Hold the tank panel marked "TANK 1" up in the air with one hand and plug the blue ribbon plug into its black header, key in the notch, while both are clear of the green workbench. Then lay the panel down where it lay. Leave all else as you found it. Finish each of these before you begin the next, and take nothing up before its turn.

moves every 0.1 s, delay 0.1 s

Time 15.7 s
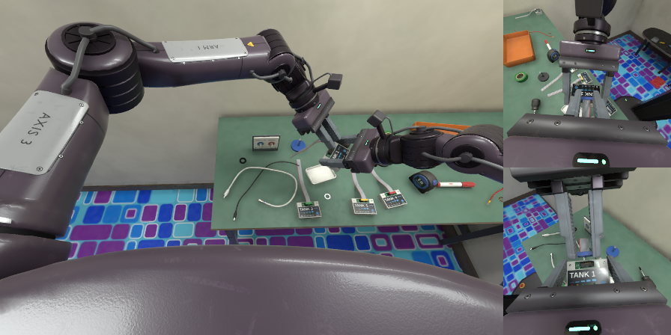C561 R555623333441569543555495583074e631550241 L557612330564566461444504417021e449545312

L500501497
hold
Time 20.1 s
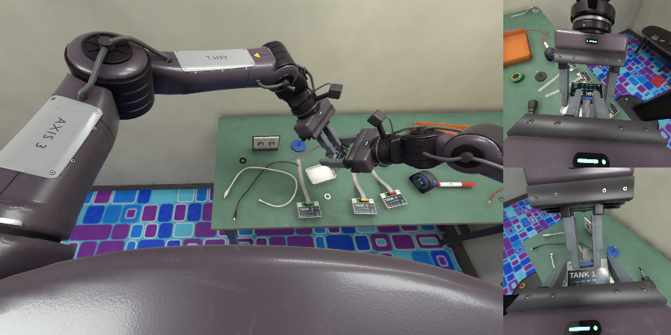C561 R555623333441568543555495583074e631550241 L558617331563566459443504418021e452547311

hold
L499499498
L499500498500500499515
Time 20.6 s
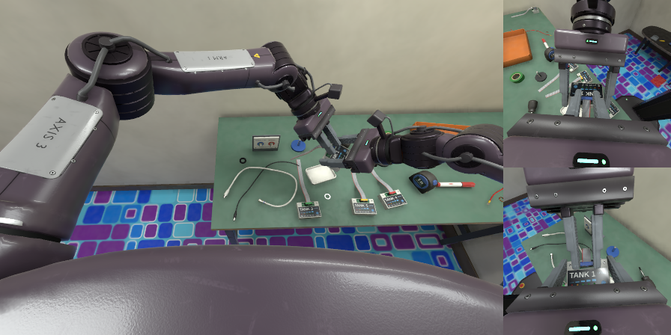C561 R555623333441569543555495583074e631550241 L558617330564565459443505418021e452547312

hold
L499499498500500500500
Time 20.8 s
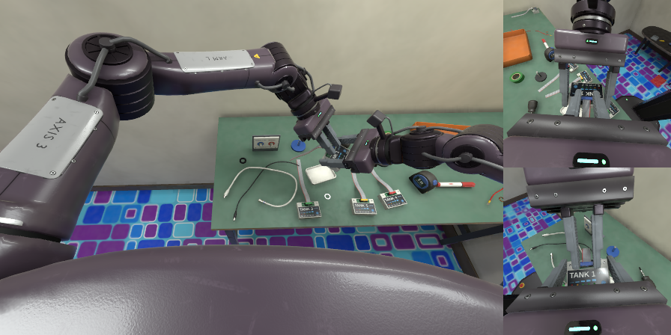C561 R554623333441569543555495583074e631550241 L558617330564565459443505418035e452547311

hold
L498498499
L493490500
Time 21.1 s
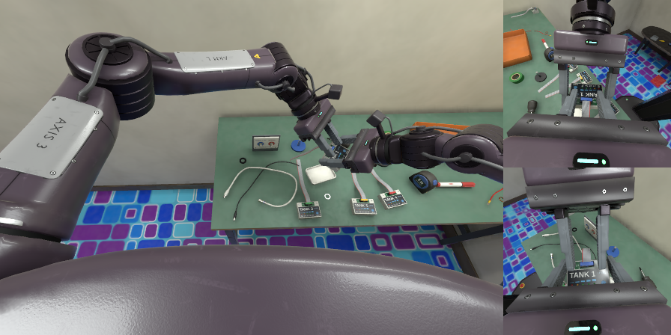C561 R554623333441569543555495583074e631550241 L558617330564565459443505418036e452547312

L485481502
L473479505
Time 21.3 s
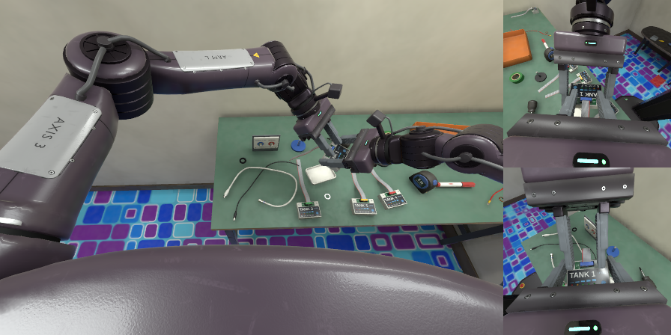C561 R554623333441569543555495583074e631550241 L556615331564565459443505418036e449545312

L466483505
L476489502
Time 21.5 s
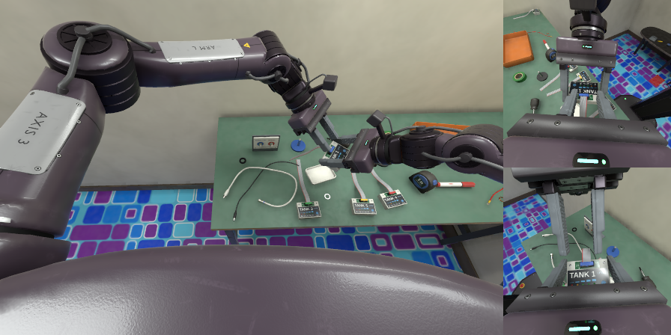C561 R554623333441569543555495583074e631550241 L550610332564565460443505418036e442542312

hold
L500499498
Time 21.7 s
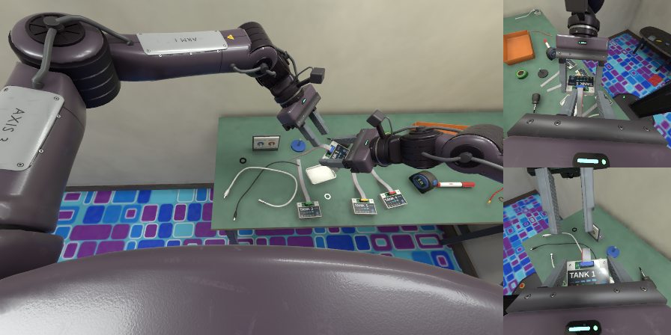C561 R555623333441569543555495583074e632550241 L546609333564565460443505418036e441541312

hold
hold
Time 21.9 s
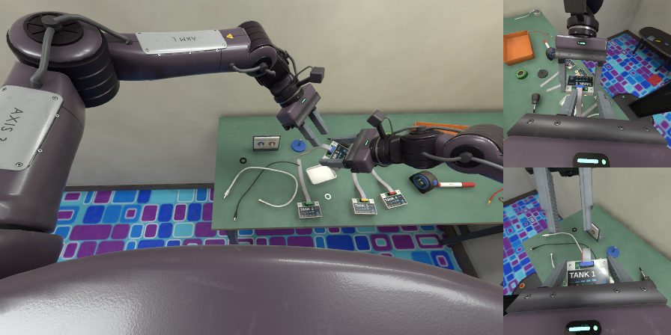C561 R555623333441569543555495583074e632550241 L546609332564565459443505418036e441541312

hold
L497499499
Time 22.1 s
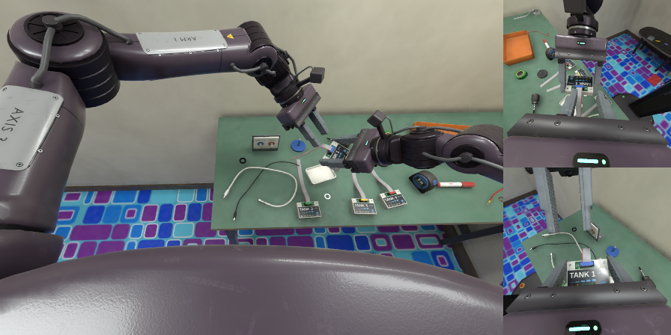C561 R555624333441569543555495583074e631550241 L546609332564565459443505418036e441541312

L497499500
hold
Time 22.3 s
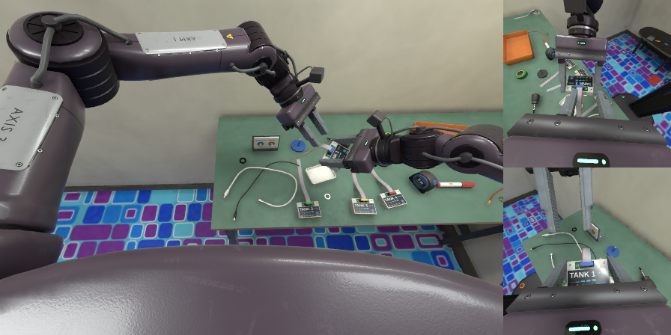C561 R555623333441569543555495583074e632550241 L546609333564565459443505418036e441541312

hold
hold
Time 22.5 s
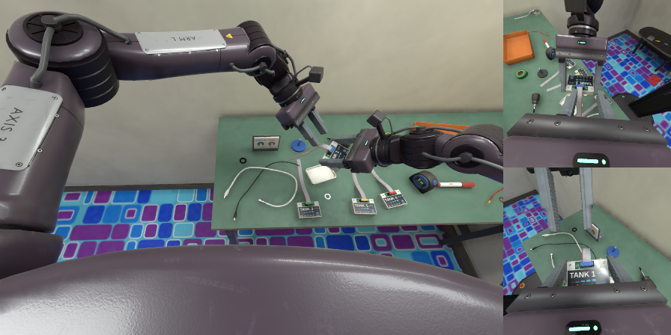C561 R555623333441569543555495583074e632550241 L546609333564565459443505418036e441541312

hold
R500501509499504500500 L482492501
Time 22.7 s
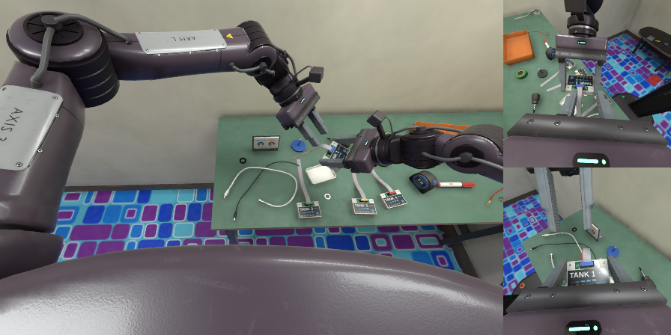C561 R555623333441569543555495583074e631550241 L546609333564565459443505418036e441541312

R501503521499509500500 L467486504
R500504531499513500500 L466486505
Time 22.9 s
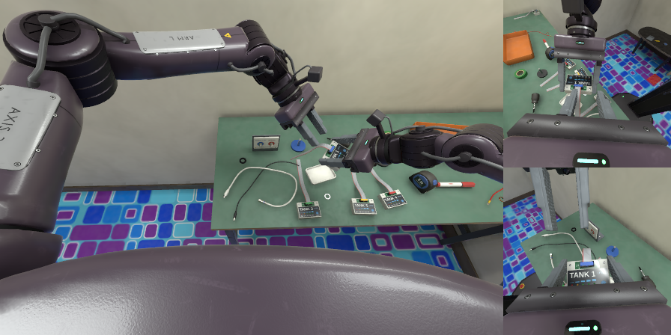C561 R555624336443569545559496581074e631552244 L541607334564566459443505418036e434539311

R501505536498516499500 L474489503
R504506539498517499500 L487494501
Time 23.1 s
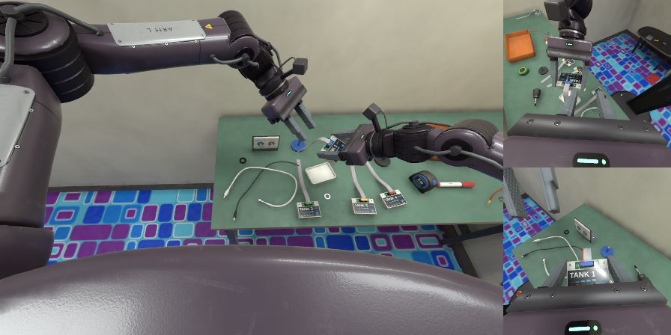C561 R555625344448570550567497574074e630555250 L535604335564565459443505418036e431537310

R505506540498517500500
R505507540498518500500e488512533 L500499498
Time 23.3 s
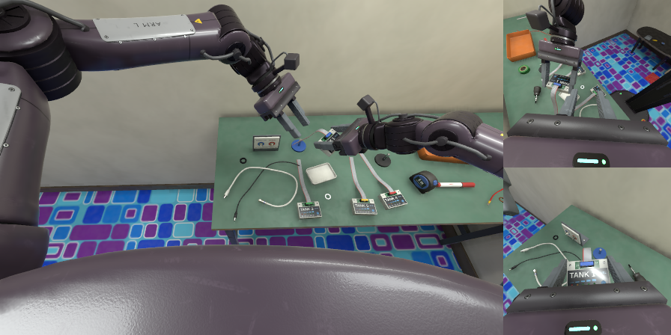C561 R557627353455571555576498565074e629559255 L533603335564565459443505418036e431537310

R504506540498518499500e486512534 L499499498e503504501
R503505540498517499500
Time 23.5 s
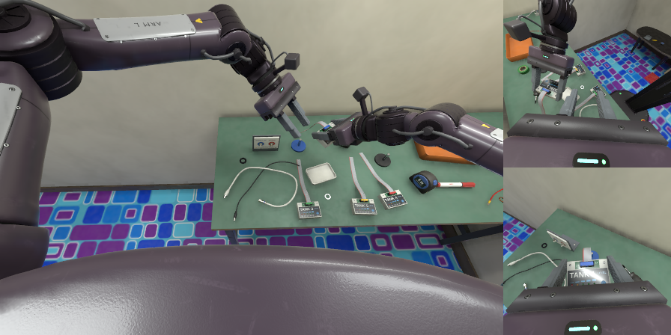C561 R557629362463572559584499554074e625561262 L533603335564565459443505418036e430537310

R503506540498517499500
R503505540499518499500
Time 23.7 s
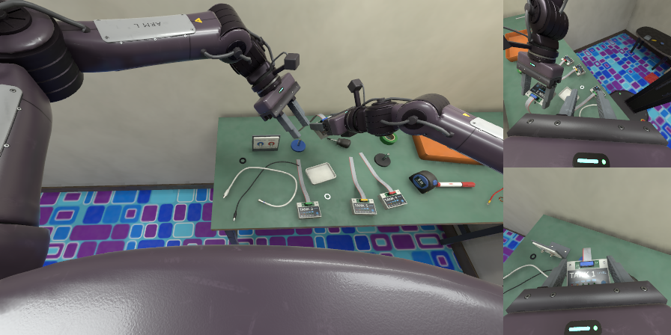C561 R558630371471573562590500543074e621564269 L533603335564565459443505418036e430538310

R504505539498518499500
R504506539498518500500
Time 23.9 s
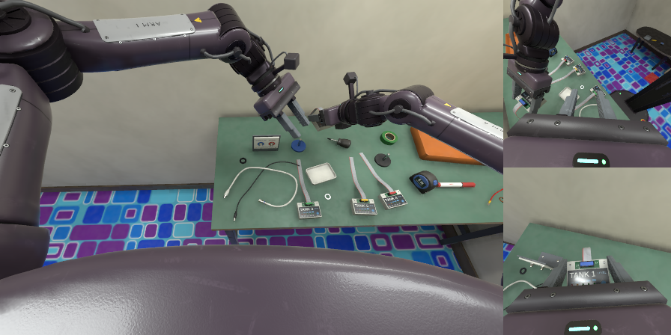C561 R560632380480574564595500530074e616567276 L533603335564565459443505418036e430538310

R503509538498517500500
R500517536498516499500
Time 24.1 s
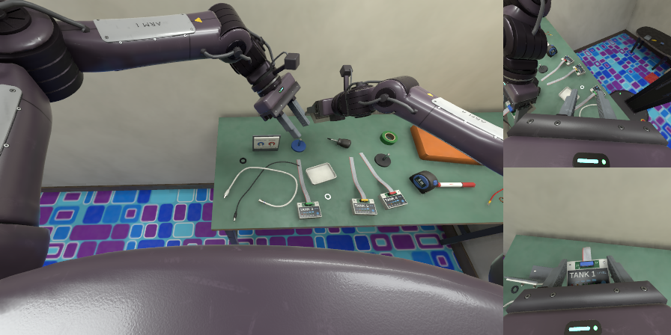C561 R561634389488575565599501517074e610569283 L533603335564565459443505418036e430537310

R497526533499515499500
R492537522500510499500
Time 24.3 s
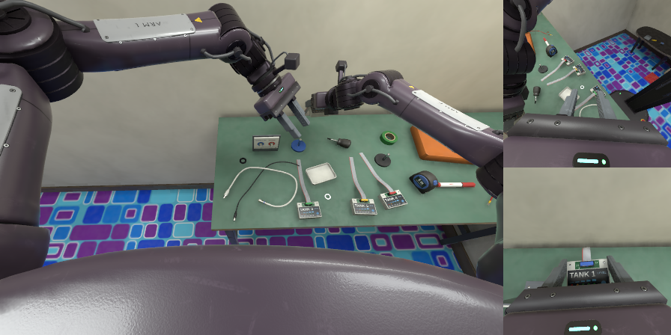C561 R560639397496576564600501505074e601572290 L533603335564565459443505418036e430537310

R489545510500506499500
R487547503
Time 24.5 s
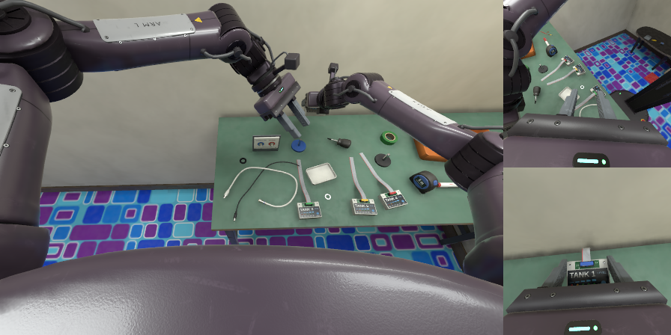C561 R559648401501577564600500498074e595576292 L533603335564565459443505418036e430537309

R487546499
R491539498
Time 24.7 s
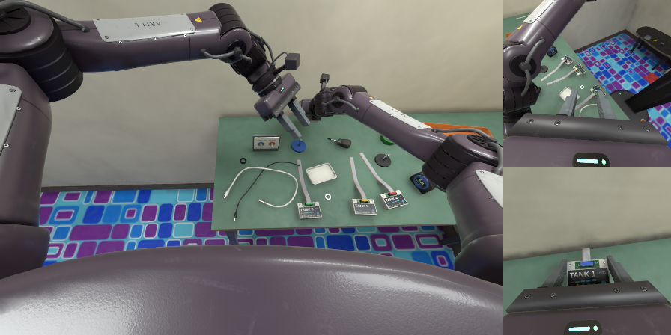C561 R556658402502577564600500497074e589580294 L533603334564565459443505418036e430537309

R494533497
R497525497
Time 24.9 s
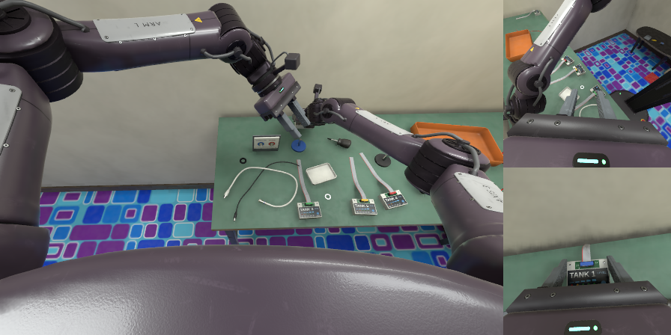C561 R554667402502577564600500497074e585583294 L533603335564565459443505418036e430537309

R498517498
R499508498
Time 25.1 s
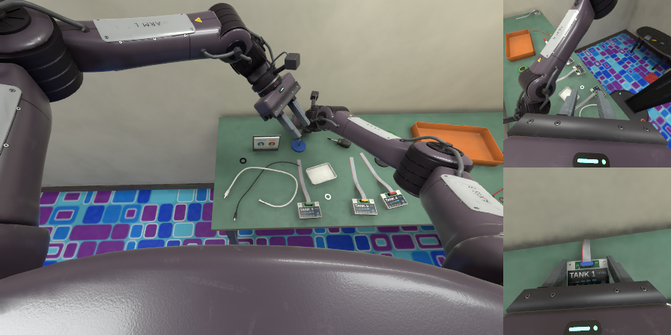C561 R554672402502577564600500497074e582585294 L533603335564565459443505418036e430537309

hold
R500498498
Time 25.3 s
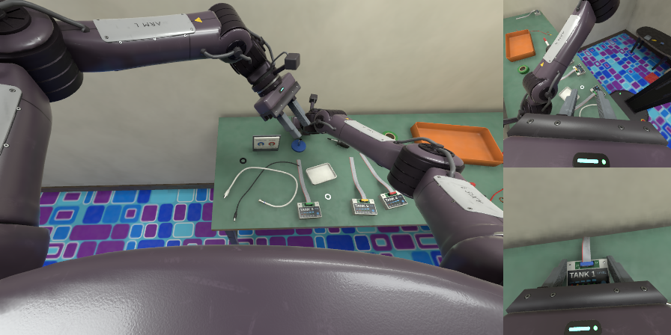C561 R554674402502577564600500497074e581585294 L533603335564565459443505418036e430537309

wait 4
R500498499 L500499498
hold
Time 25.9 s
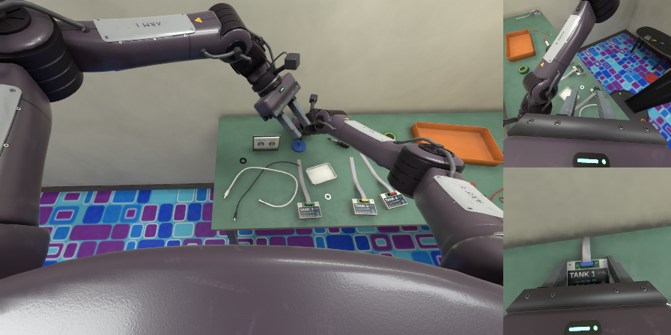C561 R554674402502577564600500497074e581585294 L533603335564565459443505418036e431537309

hold
hold
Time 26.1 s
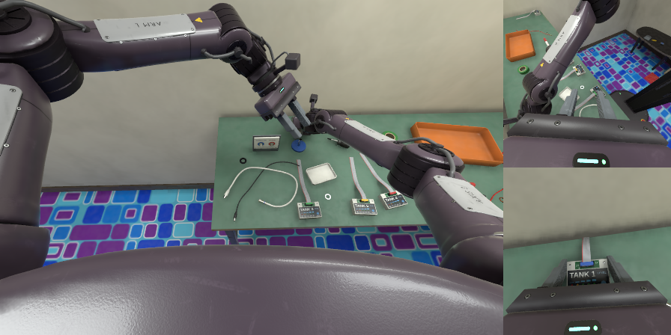C561 R554674402502577564600500497074e581585295 L533603335564565459443505418036e431537310

R499498498500500500522 L499500499
hold
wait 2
